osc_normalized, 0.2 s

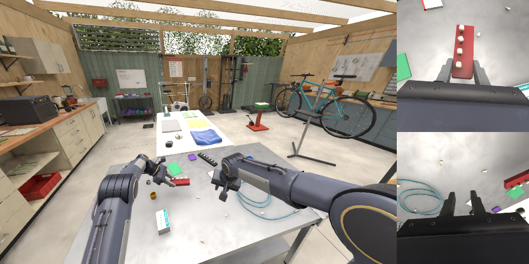R 508 -108 190, 36 8 -93, 25 95 18, 30. L 650 145 88, 6 -71 -70, -100 -9 1, 40. Base. Camera 66 0 691, 90 0 -43, 0 -100 0

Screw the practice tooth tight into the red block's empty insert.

[0.002, 0.003, -0.002, 0.007, -0.001, 0.002, 0.45, 0.100, 0.064, -0.159, -0.003, 0.005, -0.046, 0.46, 0.000, 0.000, 0.000]
